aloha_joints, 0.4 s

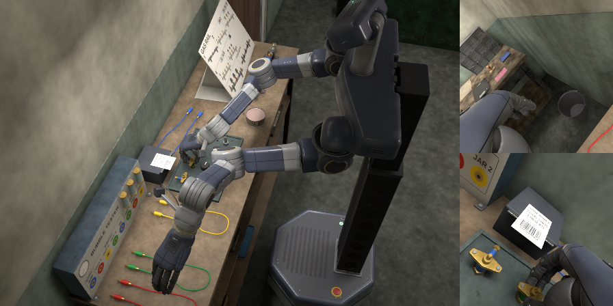R joints 1 65 -84 66 29 -74 77, 578 50 51, -1 0 -100, 100 -10 0, 12, tips 15 33 124, 24 60 125, 6 60 125, -10 40 63, -21 39 57. L joints 15 85 50 74 -62 -91 -13, 451 611 340, 0 -1 -100, -41 -91 1, 96, tips 15 12 123, 21 -106 124, 4 -106 125, -13 -107 122, -28 -104 102. Torso joints 646. Base. Camera 166 1071 1428, 16 -61 -78, -98 -21 -3
[0.270, 1.486, 0.875, 1.293, -1.080, -1.581, -0.219, 1.00, 0.015, 0.012, 0.123, 0.021, -0.106, 0.124, 0.004, -0.106, 0.125, -0.013, -0.107, 0.122, -0.028, -0.104, 0.102, 0.017, 1.135, -1.469, 1.154, 0.504, -1.299, 1.348, 0.13, 0.015, 0.033, 0.124, 0.024, 0.060, 0.125, 0.006, 0.060, 0.125, -0.010, 0.040, 0.063, -0.021, 0.039, 0.057, 0.646, 0.000, 0.000, 0.000]

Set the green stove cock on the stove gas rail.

[0.267, 1.483, 0.875, 1.298, -1.080, -1.581, -0.220, 1.00, 0.015, 0.012, 0.123, 0.021, -0.106, 0.124, 0.004, -0.106, 0.125, -0.013, -0.107, 0.122, -0.028, -0.104, 0.102, 0.149, 1.195, -1.464, 1.348, 0.560, -1.405, 1.322, 0.00, 0.016, 0.049, 0.119, 0.022, 0.051, 0.122, 0.005, 0.051, 0.121, -0.010, 0.040, 0.060, -0.021, 0.040, 0.054, 0.647, 0.000, 0.000, 0.000]
